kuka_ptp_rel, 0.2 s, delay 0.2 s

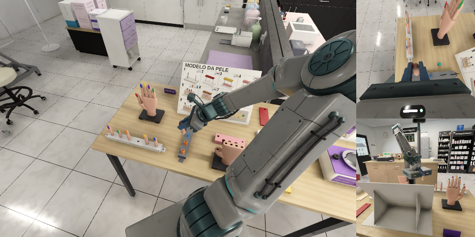R joints 91 31 61 136 36 25 63, 432 -104 191, 47 48 -74, 74 -67 3, 17. Torso joints 591. Base. Head -25 47. Camera -4 117 762, 61 -29 -73, -42 -91 0

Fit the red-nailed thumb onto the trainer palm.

PTP_REL {A1 8.51, A2 -1.85, A3 -0.20, A4 1.78, A5 -1.50, A6 4.71, A7 -5.22}
GRIP(0.0)
